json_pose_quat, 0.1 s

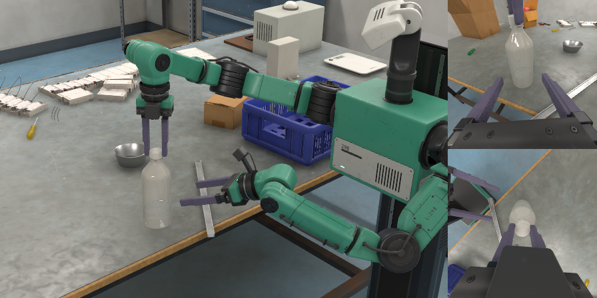R 487 -363 218, 1 -1 -100, 69 -73 1, 30. L 442 -277 122, 42 -84 -34, -90 -44 0, 80. Camera 1321 801 930, -60 -66 -44, -75 67 1
{"right": {"position": [0.487, -0.363, 0.218], "rotation": [0.006, 0.930, 0.369, 0.003], "gripper": 0.030}, "left": {"position": [0.442, -0.277, 0.122], "rotation": [0.303, 0.696, -0.431, 0.488], "gripper": 0.080}}

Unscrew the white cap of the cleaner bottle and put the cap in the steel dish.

{"right": {"position": [0.483, -0.360, 0.206], "rotation": [0.000, 0.925, 0.381, 0.000], "gripper": 0.021}, "left": {"position": [0.443, -0.278, 0.121], "rotation": [0.303, 0.697, -0.431, 0.487]}}
